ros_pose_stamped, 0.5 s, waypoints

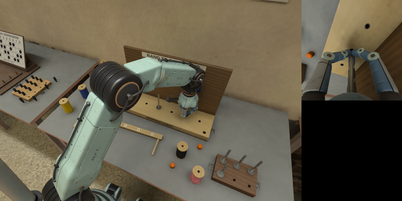R 497 -209 69, 2 0 -100, 100 -1 2, 4, tips 0 -9 145, 8 4 145, -10 6 145. Base. Camera -34 -297 753, 59 31 -75, 42 -90 -4
pose: {position: {x: 0.4966, y: -0.2093, z: 0.0688}, orientation: {x: 0.711, y: 0.703, z: 0.008, w: 0.007}}
gripper: {position: 0.0038}
thumb: {thumb_x: 0.0000, thumb_y: -0.0090, thumb_z: 0.1446}
index: {index_x: 0.0078, index_y: 0.0038, index_z: 0.1445}
middle: {middle_x: -0.0103, middle_y: 0.0060, middle_z: 0.1446}
base: {forward: 0.0000, left: 0.0000, turn_left: 0.000}

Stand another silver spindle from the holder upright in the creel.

pose: {position: {x: 0.4968, y: -0.2097, z: 0.0599}, orientation: {x: 0.711, y: 0.703, z: 0.007, w: 0.007}}
gripper: {position: 0.0000}
thumb: {thumb_x: 0.0000, thumb_y: -0.0046, thumb_z: 0.1426}
index: {index_x: 0.0015, index_y: 0.0009, index_z: 0.1411}
middle: {middle_x: -0.0037, middle_y: 0.0016, middle_z: 0.1411}
base: {forward: 0.0001, left: -0.0001, turn_left: 0.000}
